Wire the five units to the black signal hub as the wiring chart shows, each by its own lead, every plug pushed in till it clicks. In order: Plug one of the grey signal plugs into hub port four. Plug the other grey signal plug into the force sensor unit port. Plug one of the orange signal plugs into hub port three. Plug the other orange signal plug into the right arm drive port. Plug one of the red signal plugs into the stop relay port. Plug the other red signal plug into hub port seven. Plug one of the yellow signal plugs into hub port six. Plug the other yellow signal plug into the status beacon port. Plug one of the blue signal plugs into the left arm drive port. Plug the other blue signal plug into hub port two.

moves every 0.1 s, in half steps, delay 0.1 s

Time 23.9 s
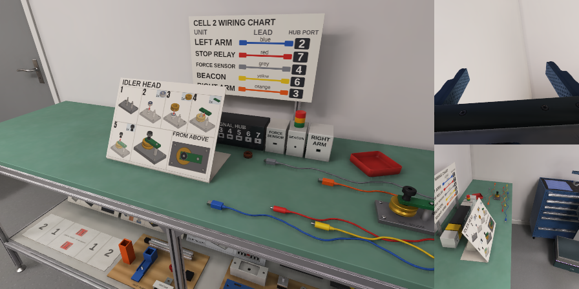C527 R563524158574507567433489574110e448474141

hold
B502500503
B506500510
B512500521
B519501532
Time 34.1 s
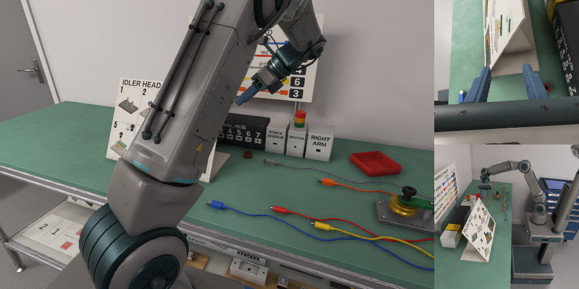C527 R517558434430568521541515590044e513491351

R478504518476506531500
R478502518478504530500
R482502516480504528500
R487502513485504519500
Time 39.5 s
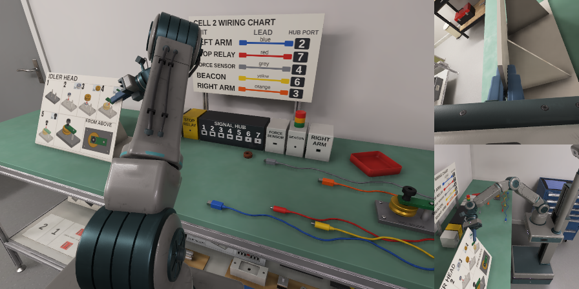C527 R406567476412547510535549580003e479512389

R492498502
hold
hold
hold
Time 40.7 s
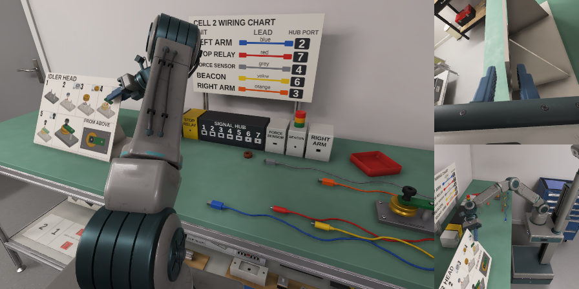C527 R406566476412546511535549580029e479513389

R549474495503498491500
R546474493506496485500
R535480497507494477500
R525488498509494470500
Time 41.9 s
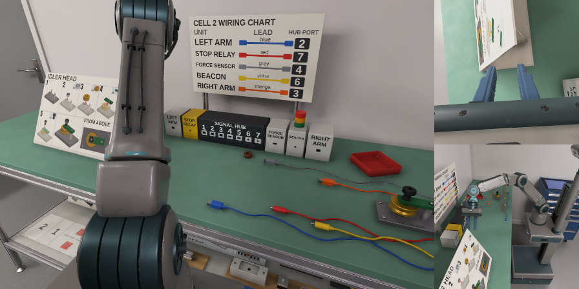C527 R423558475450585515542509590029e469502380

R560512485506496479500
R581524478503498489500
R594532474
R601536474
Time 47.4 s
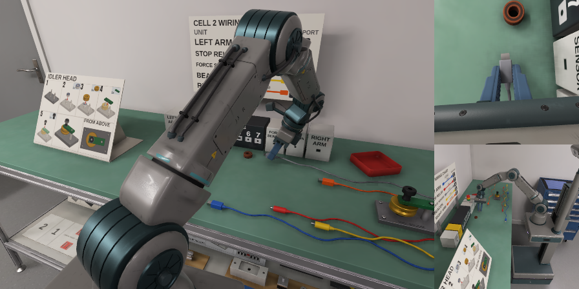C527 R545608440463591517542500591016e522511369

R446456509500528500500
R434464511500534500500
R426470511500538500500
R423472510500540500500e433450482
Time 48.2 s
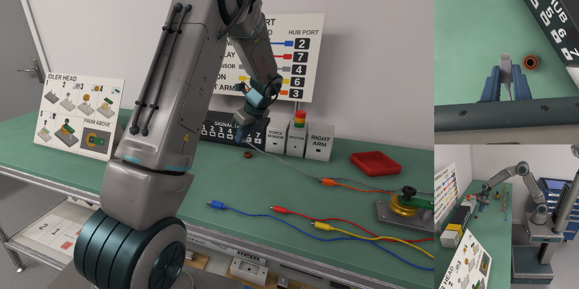C527 R517594444475591533580500560016e500491360

R423472510500540500500
R425472508500540500500
R425472510500540500500
R425472510500540500500
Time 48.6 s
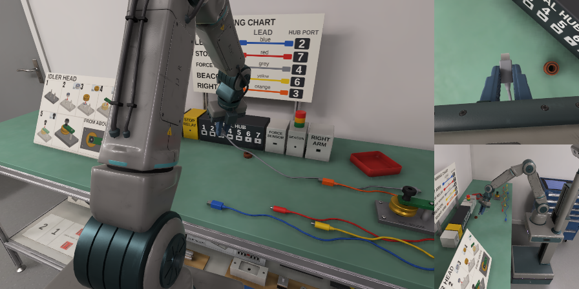C527 R502588446486591538594500535016e487485356

R437480514500540500500
R457492518501540502500
R488510527501540502500
R517526534500540500500
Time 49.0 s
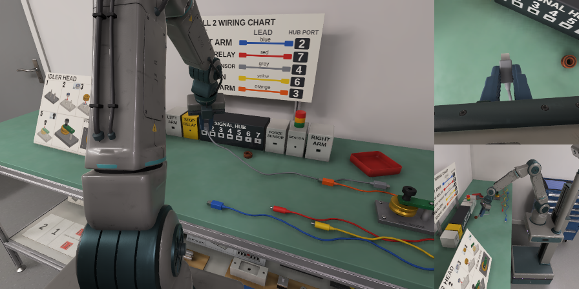C527 R491585449497591541600500507016e475482353

R538540540502540499500
R550548543502540499500
R552550542502538499500
R547550540500534500500
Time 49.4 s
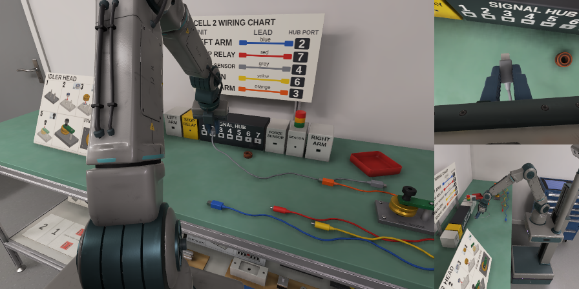C527 R499594457509591540598500479016e470488363

R538548532500526500500
R526546521500516500500
R514538512502508499500
R506526504
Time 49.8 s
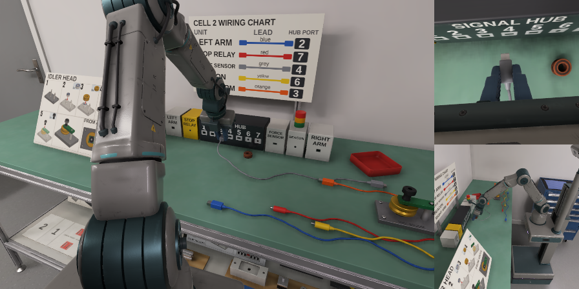C527 R506604463515591538593500463016e468496375

R501516502500502500500
hold
hold
hold
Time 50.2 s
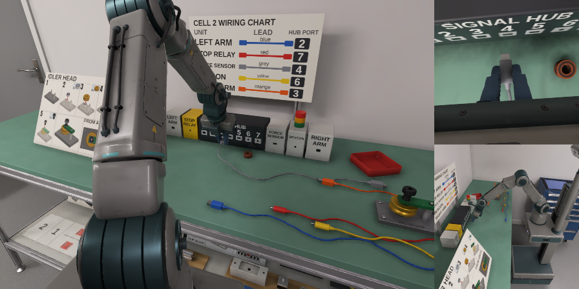C527 R506607463516591538592500462016e468499377

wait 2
R503500501
R505500503
R506502506
R507502508
R507502508
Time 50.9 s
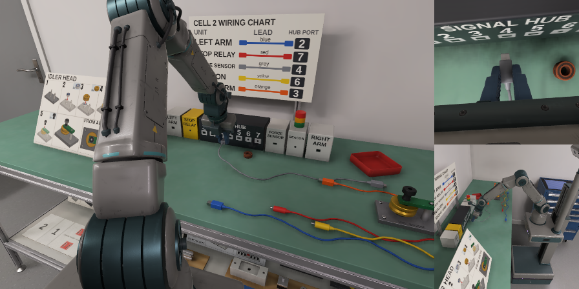C527 R507607464516591538592500462016e469499378

R507502508
R507502508
R507502508
R507500508
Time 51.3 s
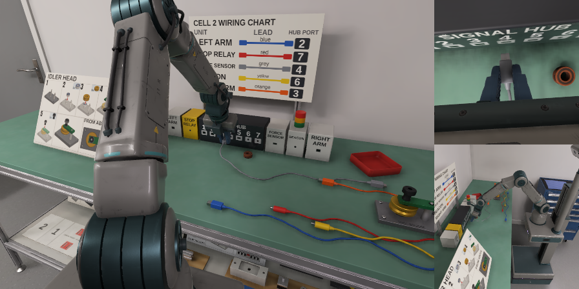C527 R508607466516591538592500462016e470500379

R507500508
R507500508
R505502509
R503500510
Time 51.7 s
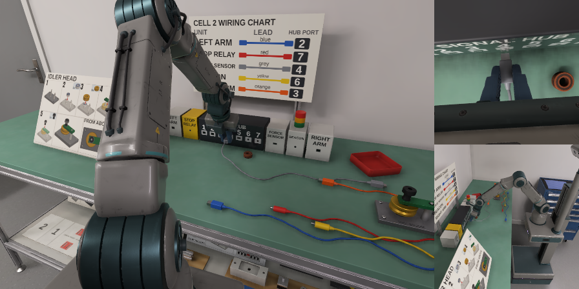C527 R509607468516591538592500462016e471501380

R504500511
R506500511502500499500
R506500511
R506500513
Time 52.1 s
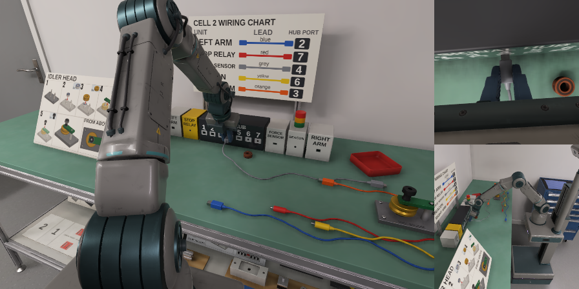C527 R510608470516591538592500462016e471503381

R507500515504500499500
R508500518
R509500520
R509500520503500497500
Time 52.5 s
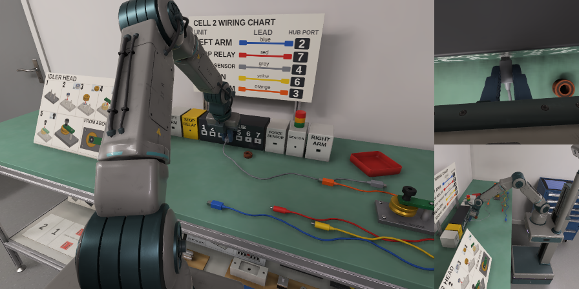C527 R510608470516591538592500462016e472503382

hold
hold
R502500508506500498500
R501500502
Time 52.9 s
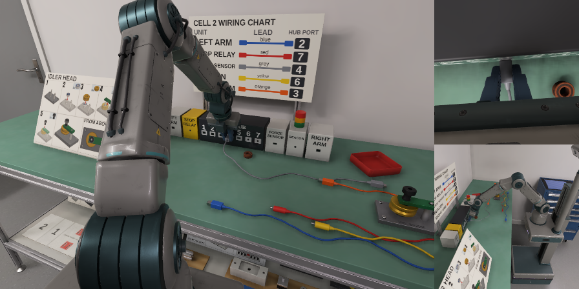C527 R511608471516591538592499462016e471504383

R499500498
R498500494
hold
hold
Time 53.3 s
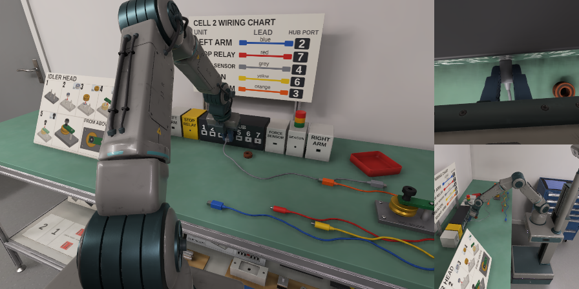C527 R511608471517590540592500462016e471503382

R499498498500500500500
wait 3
R500500500
hold
hold
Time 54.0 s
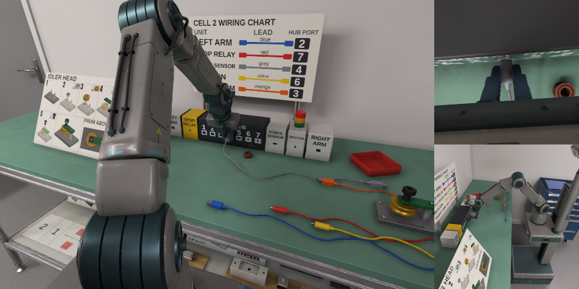C527 R511608471517590541592500462016e471503382

hold
R499500498500500500513
hold
hold
hold
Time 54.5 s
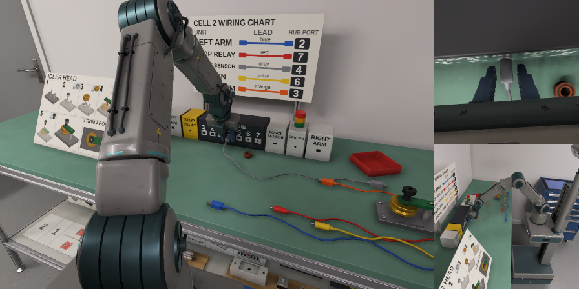C527 R511608471517590540592500462029e471503382

hold
R499494498
R496488493
R501478485498502501500
R509470476499506503500
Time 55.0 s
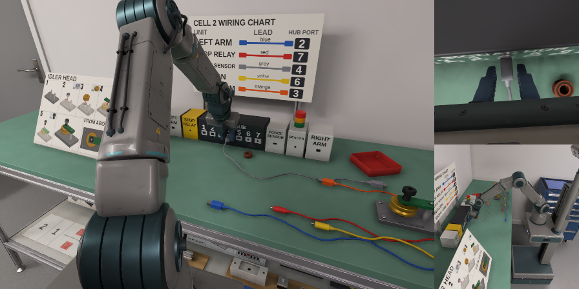C527 R510606470517590540592500462029e471502381

R531468467501514502500
R553472455500524500500
R573478447498530501500
R586482442498536501500
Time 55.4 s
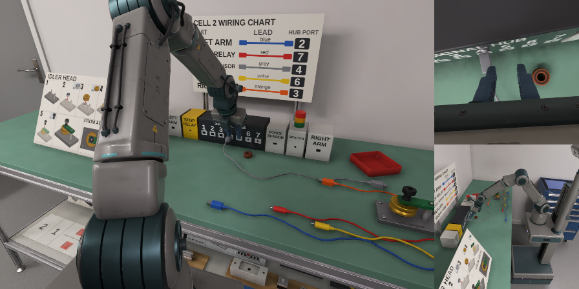C527 R518600462521590538587500450029e470498376

R598488439498540501500
R598490439498540501500
R598494441498538501500
R599496443500538500500
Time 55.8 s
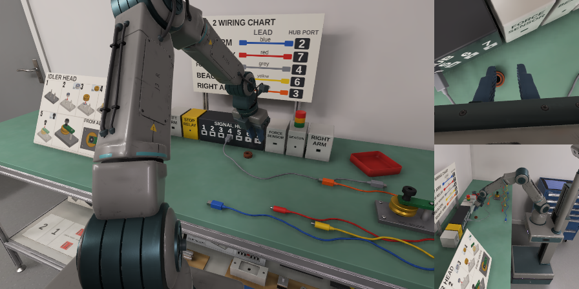C527 R537598450530591529570500429029e473496375

R599498443500540500500
R597498443500540500500
R598500445498540501500
R596502446498540501500
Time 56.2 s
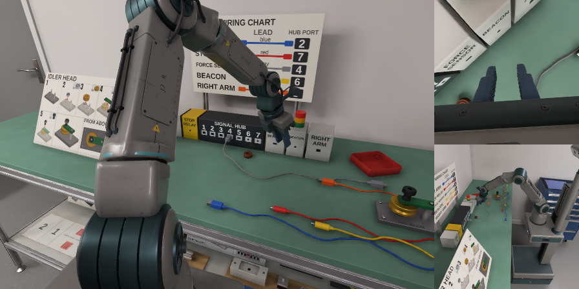C527 R558597438537591520547500412029e477498376

R593504449500538500500e526532527
R591502449499538498500e528534527
R589504450499538498500e536536526
R589504450500540500500
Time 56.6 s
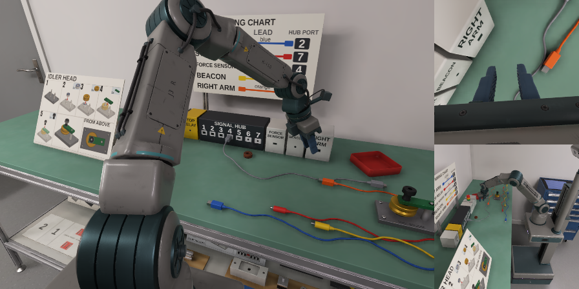C527 R577598428541591508521499402029e483504382

R589506450500540500500
R590506452500538500500
R588506453500538500500
R588506453500538500500
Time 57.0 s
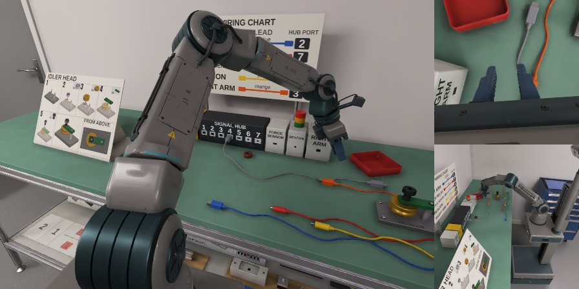C527 R595599417541591497493499400029e493512386

R583506456500538500500
R576506461500534500500
R562504469500526500500
R541502478500518500500
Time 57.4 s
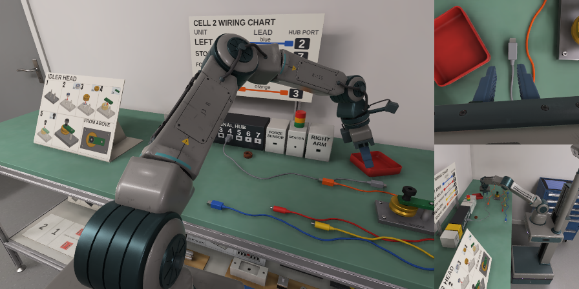C527 R612601408538591486468499405029e507523388

R522502489502510499500
hold
R502500499
hold
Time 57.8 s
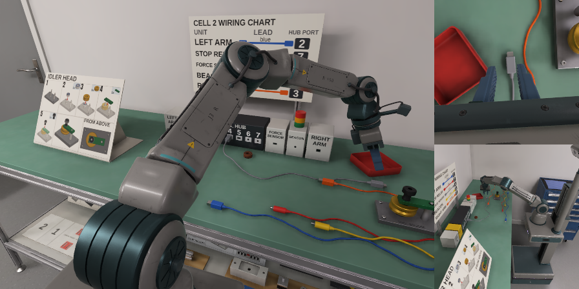C527 R616601406537591484462500408029e512527388

hold
R499506498
R499516496500502500500
R500532494
R501546491500502500500
R501550491499502498500
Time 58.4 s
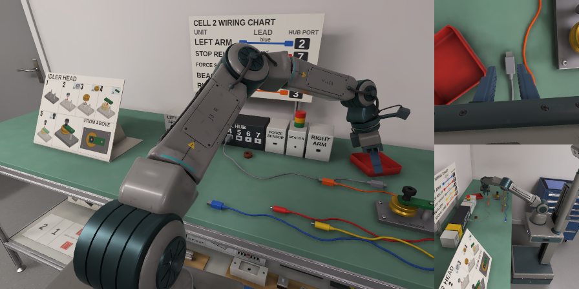C527 R616604406537591484461499408029e512528388

R501546496
R499534498
R499522498e500512506
R500512500e500510506
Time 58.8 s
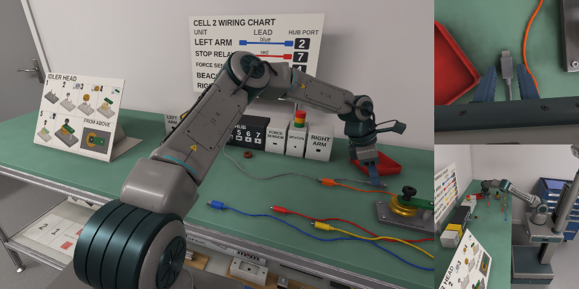C527 R616613405538591483460499408029e513532390

Re499506503
hold
hold
hold
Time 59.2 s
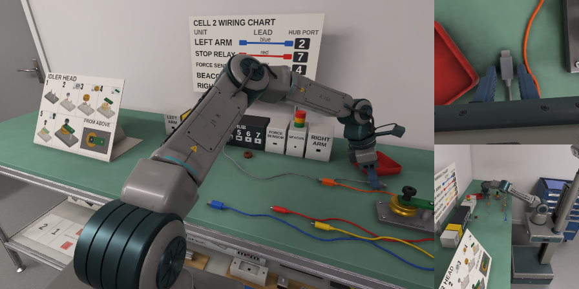C527 R616615405538591483460500408029e513533390

hold
R500500500500500500471
hold
hold
hold
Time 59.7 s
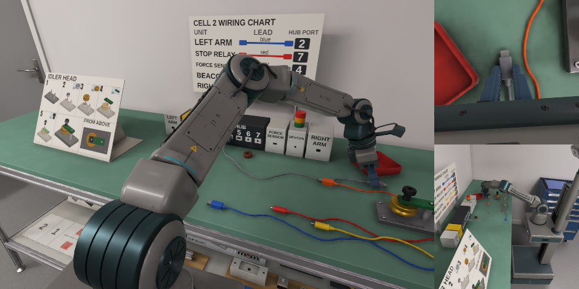C527 R616615404538591483460500408016e513533390

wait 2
R500498500
R500490500
R497476499
R494458500500498500500
R485446501500492500500
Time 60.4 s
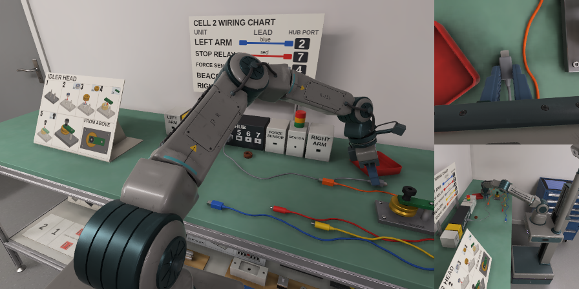C527 R616613404538591483460500408016e513532390

R471444501500484500500
R454450502500476500500
R439458505500468500500
R428464506500462500500
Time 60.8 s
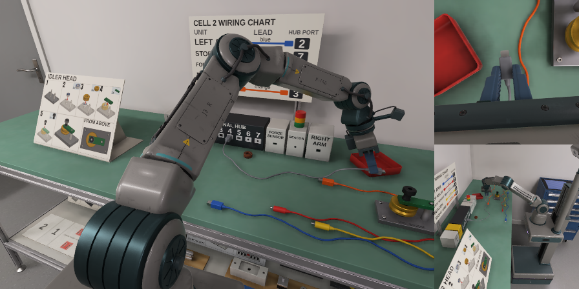C527 R610602405539591488470500405016e506521387

R426468505501460502500
R424468506499460503500
R427468507498460501500
R423468508500460500500
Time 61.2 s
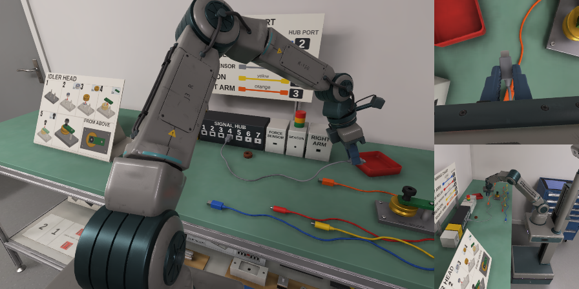C527 R596595406541591499498500400016e495505379

R425468508500460500500e459440444
R425472508501460502500e463446445
R430480517501460502500e473456448
R435488527500460500500e485466454
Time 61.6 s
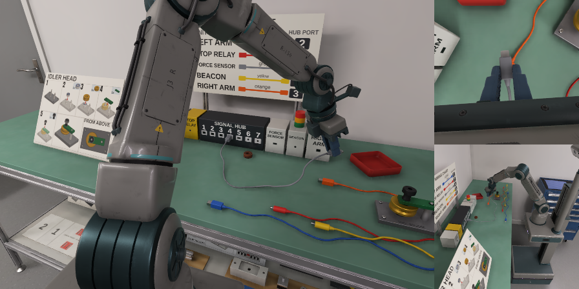C527 R580588408540591512527500404016e486492368

R442502542498460501500
R448516555498460501500
R453524564500460500500
R456526567500460500500
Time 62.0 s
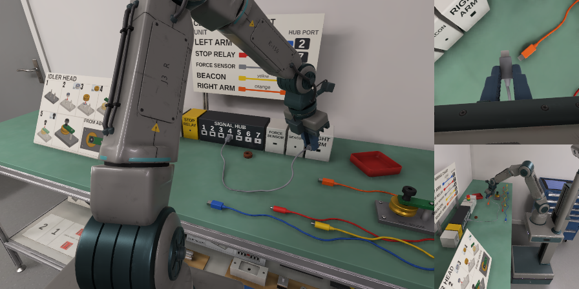C527 R567588416535591522553500416016e485487361

R455528567500460500500
R455528569500460500500
R455528567503460501500
R454528565503460501500
